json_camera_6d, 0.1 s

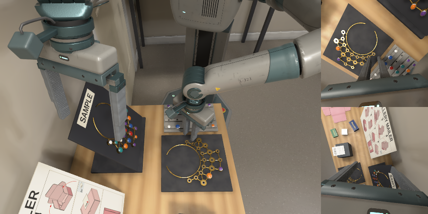R -143 30 424, -5 78 63, -92 -29 28, 128. L 107 97 752, 5 62 78, -70 -54 47, 24. Base. Camera 697, -5 -61 -79
{"right": {"position": [-0.143, 0.030, 0.424], "rotation": [-0.399, 0.561, -0.725, -0.916, -0.288, 0.281], "gripper": 0.128}, "left": {"position": [0.107, 0.097, 0.752], "rotation": [-0.715, 0.570, -0.404, -0.697, -0.538, 0.474], "gripper": 0.024}, "base": [0.000, 0.000, 0.000]}

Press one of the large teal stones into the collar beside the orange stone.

{"right": {"position": [-0.142, 0.030, 0.423], "rotation": [-0.399, 0.561, -0.726, -0.916, -0.288, 0.280], "gripper": 0.128}, "left": {"position": [0.085, 0.051, 0.790], "rotation": [-0.733, 0.557, -0.390, -0.678, -0.559, 0.477], "gripper": 0.024}, "base": [0.000, 0.000, 0.000]}
